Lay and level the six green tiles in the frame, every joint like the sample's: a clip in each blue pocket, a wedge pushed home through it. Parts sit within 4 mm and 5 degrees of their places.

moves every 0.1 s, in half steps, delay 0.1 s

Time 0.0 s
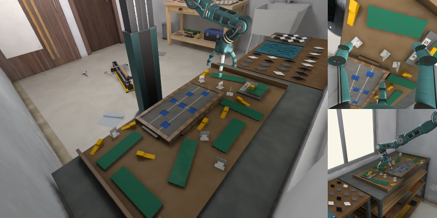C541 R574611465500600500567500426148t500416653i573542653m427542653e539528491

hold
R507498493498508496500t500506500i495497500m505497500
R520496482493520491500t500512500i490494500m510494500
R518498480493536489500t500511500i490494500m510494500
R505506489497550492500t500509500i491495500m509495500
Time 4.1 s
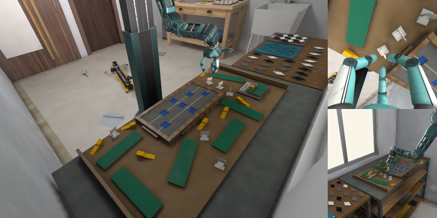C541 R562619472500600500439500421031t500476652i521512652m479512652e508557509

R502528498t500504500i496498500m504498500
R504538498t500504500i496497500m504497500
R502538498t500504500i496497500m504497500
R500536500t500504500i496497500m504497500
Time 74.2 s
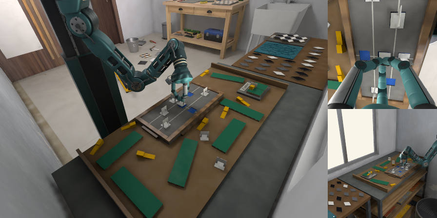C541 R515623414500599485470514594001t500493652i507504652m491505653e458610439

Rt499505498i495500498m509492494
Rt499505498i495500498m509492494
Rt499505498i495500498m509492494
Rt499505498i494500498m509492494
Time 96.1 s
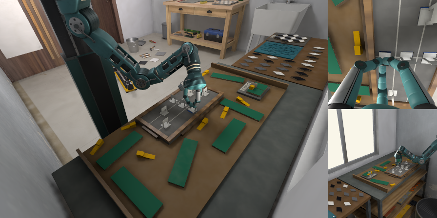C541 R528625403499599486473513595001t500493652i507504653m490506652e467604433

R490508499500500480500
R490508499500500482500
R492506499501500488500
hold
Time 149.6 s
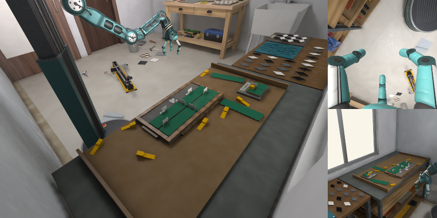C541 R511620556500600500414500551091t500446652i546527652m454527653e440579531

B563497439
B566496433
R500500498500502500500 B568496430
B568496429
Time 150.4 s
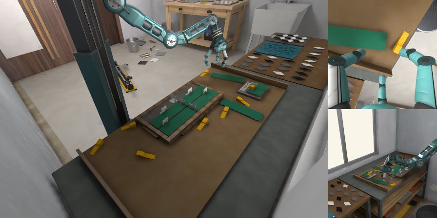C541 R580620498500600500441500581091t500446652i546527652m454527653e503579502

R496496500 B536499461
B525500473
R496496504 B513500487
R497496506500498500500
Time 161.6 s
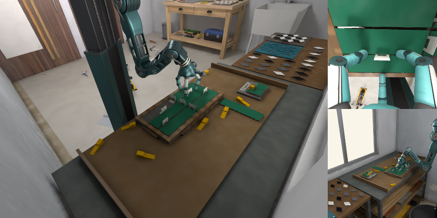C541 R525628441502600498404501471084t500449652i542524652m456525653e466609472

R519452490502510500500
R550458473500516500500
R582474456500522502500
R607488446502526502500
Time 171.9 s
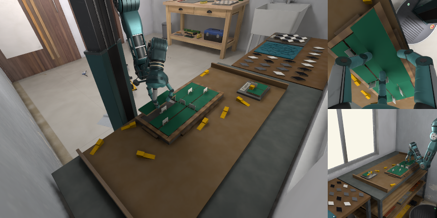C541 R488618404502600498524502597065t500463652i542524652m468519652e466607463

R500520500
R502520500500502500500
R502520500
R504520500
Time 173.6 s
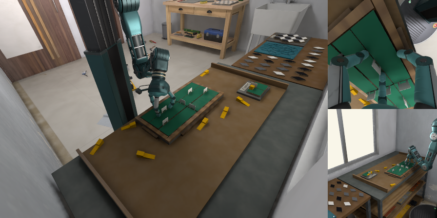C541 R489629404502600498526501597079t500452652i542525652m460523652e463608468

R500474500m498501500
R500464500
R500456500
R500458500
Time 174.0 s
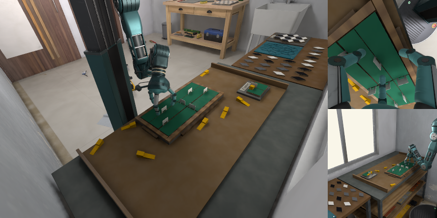C541 R489624404502600498526501597090t500447652i546527653m453527652e465608466

R500472500
hold
hold
hold
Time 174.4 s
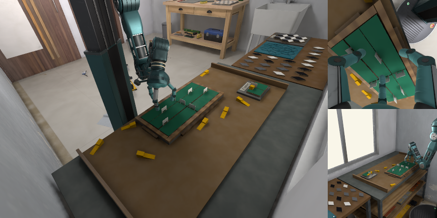C541 R489618404502600498526501597090t500447652i546527652m453527652e467607462

R477500486500512500500t500506500i495497500m505497500
R451500468500524500500t500511500i490494500m510494500
R425500449502538500500t500512500i490494500m510494500
R406500438502548500500t500512500i490494500m510494500
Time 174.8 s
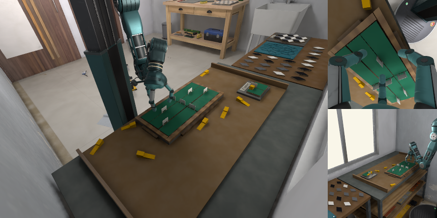C541 R485618401501600498533501594080t500452652i542524653m458525653e466606460

R393502430502556500500t500501500i498499500m501499500
R387502426500558502500t500505499i494496499m506496499
R385502426500560502500t500503500i498499500m502499500
R385500426500560502500t500505500i496498500m504498500
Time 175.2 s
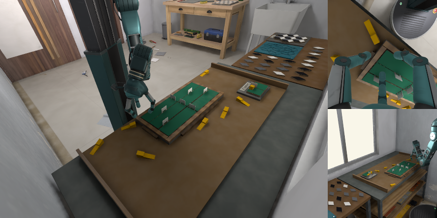C541 R464619387502600500565499576063t500461652i534520652m465520652e463604450

R385500424500560502500t500501500
R385500424500558502500t500505499i492496498m508496498
R391502428500556502500t500501500i499500500m501500500
R402502435500550504500t500505499i495497499m505497499
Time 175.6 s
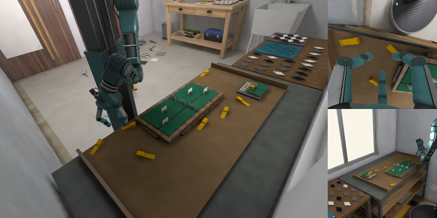C541 R440619372501600500590499543052t500466652i529517652m470517652e455597435

R427510452498538504500t500498501i502501501m499501501
R455518470498526502500
R481516488
R495504494t500499500
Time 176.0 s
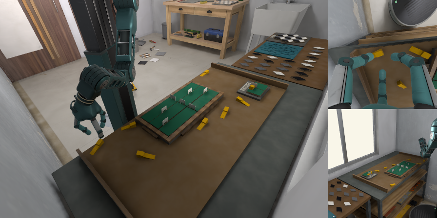C541 R424621362500600501599500515049t500466652i528516652m471516652e449589425

hold
hold
hold
hold
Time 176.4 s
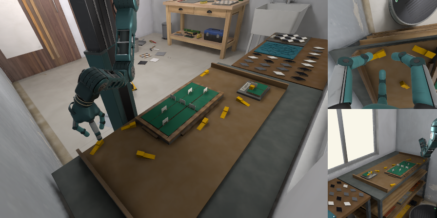C541 R424622361500600500599500514051t500465652i529517652m471517652e448588425

hold
R500518500500502500500t500505500i496498500m504498500
R500534500
R500546500500502500500t500505500i496498500m504498500
R500544500500502500500t500505500i496498500m504498500
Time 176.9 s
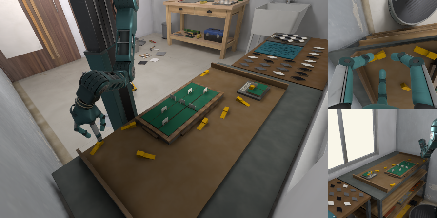C541 R424625361500600500599500513045t500469652i527515652m473515652e448589425

R500544500t500505500i496498500m504498500
R502538502t500505500i496498500m504498500
R500524502t500505500i496498500m504498500
R500508500t500505500i496498500m504498500
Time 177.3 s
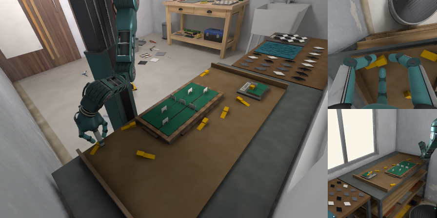C541 R424634361500600501599500512035t500475652i522513652m477513652e449591427

Rt500505500i496498500m504498500
Rt500505500i496497500m504498500
Rt500505500i496497500m504498500
Rt500503500i496497500m504497500
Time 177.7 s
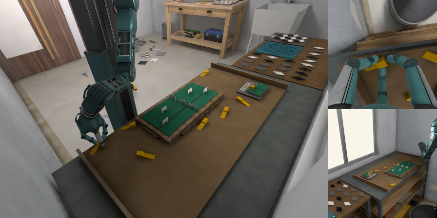C541 R424635361500600500599500512025t500481652i519511653m481511652e449591428

Rt500499500i495497500m500500499
Ri495497500m500500499
Rt500503499i499499499m503498499
Rt500508497i494497496m509495497
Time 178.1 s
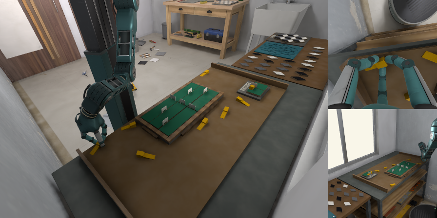C541 R424635361500600500599500512021t500481653i514508653m482510653e449591428

Rt500510496i491495494m512493495
hold
Rm512494495
Rt500509496m512493494
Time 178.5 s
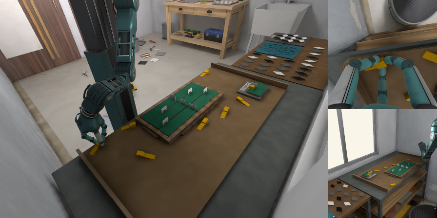C541 R424635361500600500599500512016t500483652i512507651m484510653e449591428

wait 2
R499482492492510503500t500510496m513493494
R497464484484524503500i491495496
R495448472474538502500i491495495m513493493
R493442467468548501500t500510495m514493493
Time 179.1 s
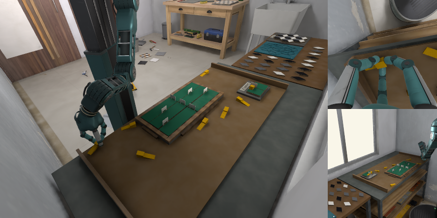C541 R423631360498600495600502505016t500483653i512507651m484509653e449590427

R494438458460554500500m514493493
R498438454455554496500t500511495i491495495m515492493
R504442453451552492500
R512450457451550486500m515492492
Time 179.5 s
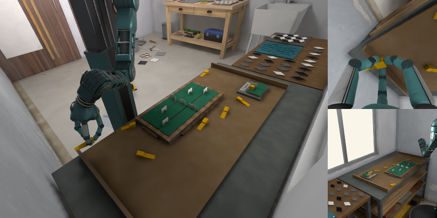C541 R422619351493595470595497469016t500484652i511507651m484509653e449588424

R525466462452550480500i490495495m516492492
R535480463453548472500m516492492
R546492456459546466500t500512495
R551494447464546457500
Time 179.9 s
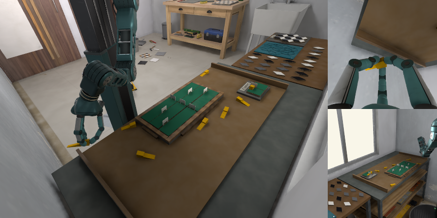C541 R427611342489581443577470443016t500484652i511507651m484509653e451588424

R559494440471544450500m516492491
R563494438479544446500
R570486435491542445500m516492491
R575478437505542445500t500512494m516492491
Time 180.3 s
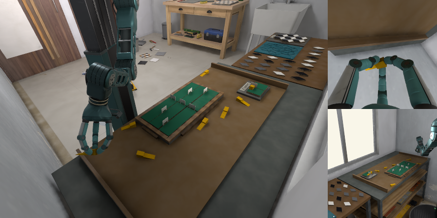C541 R439610330493571429541438433016t500484653i511507651m484509652e452584419

R579476446517542446500m516492491
R585480462525544447500m516492491
R591482488530546451500m516492491
R597486509530548453500i491495495m517492491
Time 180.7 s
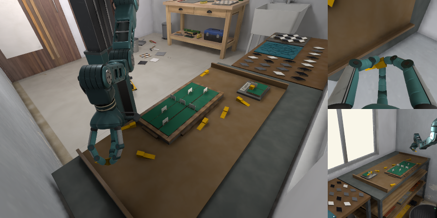C541 R455606319500578437494438422015t500484653i511507651m484509652e454565406

R601494529530550457500m517492491
R602500539531552461500m517492491
R601504551533554467500m517492491
R600510561535554471500m517492491
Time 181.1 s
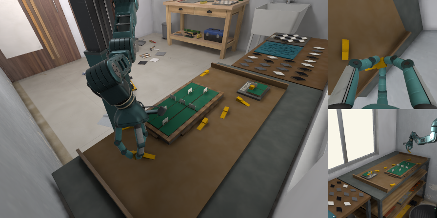C541 R476605324506589455450463422015t500484653i512507651m484509652e460556401

R596512578538556476500m517492491
R589514592536556481500i491495496m517492491
R572512610531552487500m517493491
R553510622523548490500m517493491
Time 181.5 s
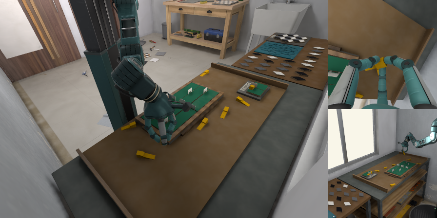C541 R496607339508597475419492443016t500484653i512507651m484509652e467565407

R534510629519544492500m517493491
R522514633518542494500m517493491
R506524634516542499500m517493491
R492534633514542501500i491496495m517493491
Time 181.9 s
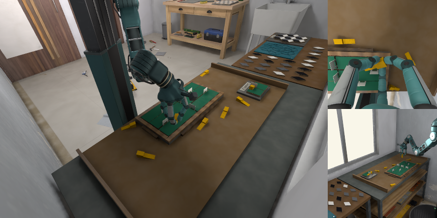C541 R504610365508599487404504471016t500484653i512507652m484509652e469586423

R476542631514542501500m517493491
R465546624514542501500m518493491
R458548612514542503500m518493491
R455548603514540505500i492496496m518493491
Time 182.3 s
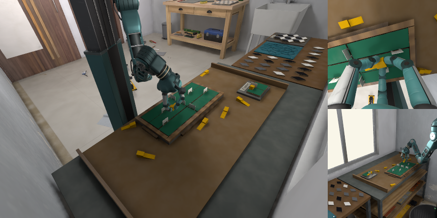C541 R502616389505600493400505496015t500484653i511507652m484509652e465601446

R461542582511530505500i492496496m518493491
R468536561509520505500i492496496m518493491
R475530538509510505500i492496496m514495492
Ri489494493m512493493
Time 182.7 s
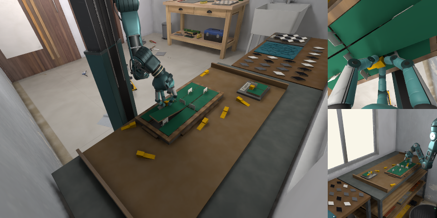C541 R494624409504600499403504522015t500482653i512507651m486508651e460608463

hold
hold
hold
hold
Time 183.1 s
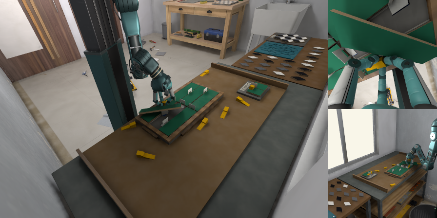C541 R491627412502600503403501524015t500482653i511506651m486508651e459608466

hold
R500500498500502498500
R500502500499506492500
R500504502499508488500
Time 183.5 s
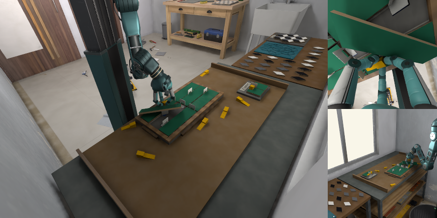C541 R492627412502600503403501524015t500482653i511506651m486508651e459608466

R500504504501508488500
R501506506501508490500
R503504506501506490500
R505502508501506492500
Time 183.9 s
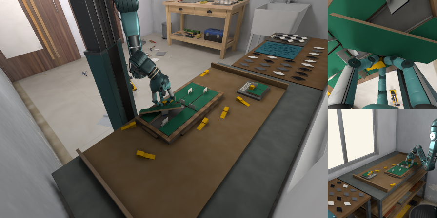C541 R492628413510599502405509530015t500482653i511506651m486508651e457609470

R507500507
R509500509
R509502509
R509502509
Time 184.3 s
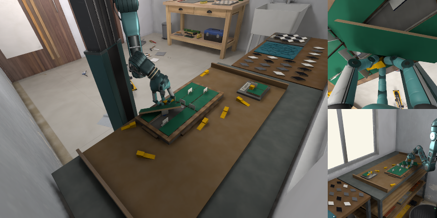C541 R493628414514599503406512533015t500482653i511507651m486508651e457609472

R507502509
R507502509
R509502509
R509502507
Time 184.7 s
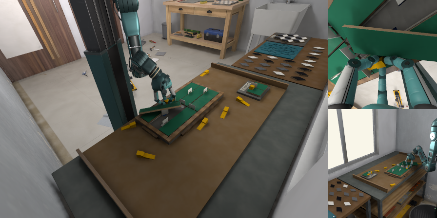C541 R495629416514599503406512533015t500482653i511507651m486508651e457609474

R509502507
R509502509i489493493m512493494
R511502511
R511502511
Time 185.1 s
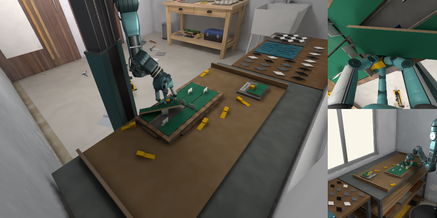C541 R496629418514599503406512533015t500482653i511507651m486508651e457610475

R509502509
R509502509
R509502509
R511502509
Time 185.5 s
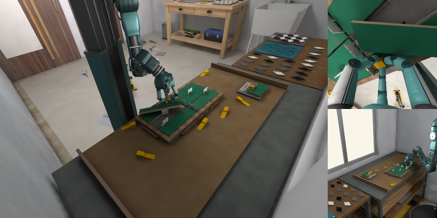C541 R498629419514599503406512533015t500482653i511507651m486508651e456610476

R511502509
hold
hold
hold
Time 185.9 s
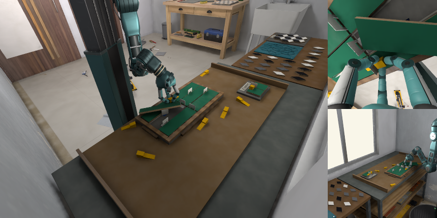C541 R500629421513599502406512533016t500482653i512507651m486508651e456610477

R500502500
R496502496
hold
R498502496498500500500
